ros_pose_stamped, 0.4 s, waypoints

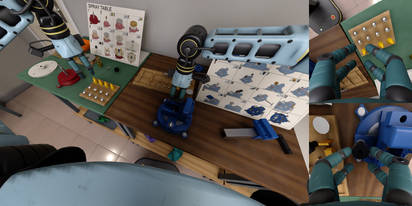R 428 -30 93, 0 0 -100, -99 15 0, 31, tips 18 -23 131, 19 24 131, -19 23 131, -19 -23 131. L 399 350 181, 0 0 -100, 62 79 0, 16, tips 19 17 131, 19 -16 131, -19 -16 131, -19 16 131. Base. Camera 123 15 455, 55 10 -83, 19 -98 0
right_pose: {position: {x: 0.4284, y: -0.0304, z: 0.0930}, orientation: {x: -0.651, y: 0.759, z: 0.001, w: 0.000}}
right_gripper: {position: 0.0311}
right_thumb: {thumb_x: 0.0185, thumb_y: -0.0234, thumb_z: 0.1312}
right_index: {index_x: 0.0186, index_y: 0.0239, index_z: 0.1310}
right_middle: {middle_x: -0.0186, middle_y: 0.0227, middle_z: 0.1306}
right_ring: {ring_x: -0.0186, ring_y: -0.0226, ring_z: 0.1305}
left_pose: {position: {x: 0.3995, y: 0.3502, z: 0.1811}, orientation: {x: 0.326, y: 0.945, z: -0.001, w: 0.001}}
left_gripper: {position: 0.0160}
left_thumb: {thumb_x: 0.0188, thumb_y: 0.0166, thumb_z: 0.1310}
left_index: {index_x: 0.0186, index_y: -0.0156, index_z: 0.1307}
left_middle: {middle_x: -0.0186, middle_y: -0.0160, middle_z: 0.1308}
left_ring: {ring_x: -0.0186, ring_y: 0.0157, ring_z: 0.1309}
base: {forward: 0.0000, left: 0.0000, turn_left: 0.000}

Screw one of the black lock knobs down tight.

right_pose: {position: {x: 0.4305, y: -0.0308, z: 0.0926}, orientation: {x: -0.607, y: 0.795, z: 0.000, w: 0.001}}
right_gripper: {position: 0.0218}
right_thumb: {thumb_x: 0.0185, thumb_y: -0.0179, thumb_z: 0.1303}
right_index: {index_x: 0.0186, index_y: 0.0164, index_z: 0.1300}
right_middle: {middle_x: -0.0186, middle_y: 0.0164, middle_z: 0.1301}
right_ring: {ring_x: -0.0186, ring_y: -0.0163, ring_z: 0.1301}
left_pose: {position: {x: 0.3990, y: 0.3499, z: 0.1812}, orientation: {x: 0.327, y: 0.945, z: -0.005, w: 0.002}}
left_gripper: {position: 0.0154}
left_thumb: {thumb_x: 0.0183, thumb_y: 0.0159, thumb_z: 0.1311}
left_index: {index_x: 0.0186, index_y: -0.0153, index_z: 0.1299}
left_middle: {middle_x: -0.0186, middle_y: -0.0166, middle_z: 0.1307}
left_ring: {ring_x: -0.0186, ring_y: 0.0155, ring_z: 0.1300}
base: {forward: -0.0001, left: 0.0000, turn_left: 0.000}
